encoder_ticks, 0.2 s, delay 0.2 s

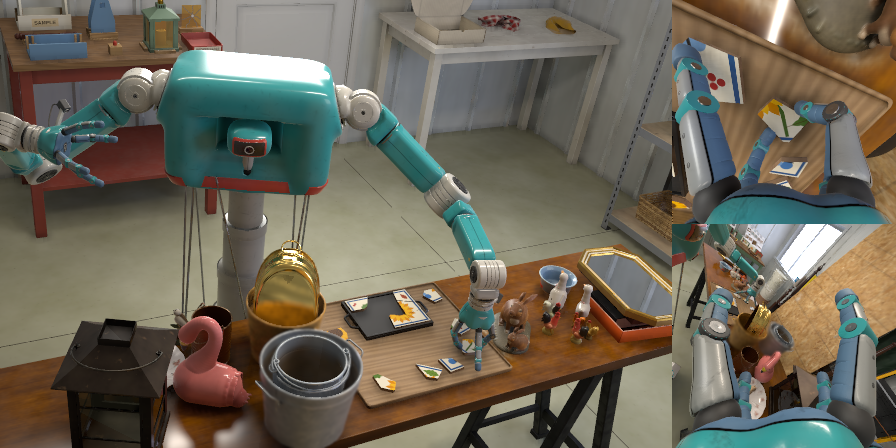R joints 8 49 26 116 131 -78 48, 352 -310 439, 20 98 -7, 98 -20 -5, 126, tips 0 -73 123, 72 0 123, 0 72 123, -72 0 123. L joints 16 52 -9 68 -127 84 83, 408 577 19, 0 0 -100, 0 100 0, 34, tips 0 24 123, 94 0 111, 0 -23 123, -93 0 111. Torso joints 499. Base. Camera 1856 43 1215, -85 10 -51, 5 99 11
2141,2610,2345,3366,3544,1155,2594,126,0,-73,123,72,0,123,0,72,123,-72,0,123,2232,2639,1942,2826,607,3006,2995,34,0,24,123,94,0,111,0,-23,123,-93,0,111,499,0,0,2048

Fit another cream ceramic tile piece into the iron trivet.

2140,2610,2346,3366,3544,1155,2594,126,0,-73,123,72,0,123,0,72,123,-72,0,123,2213,2660,1947,2885,623,3030,2988,19,0,22,122,90,0,114,0,-18,122,-93,0,111,499,0,0,2048
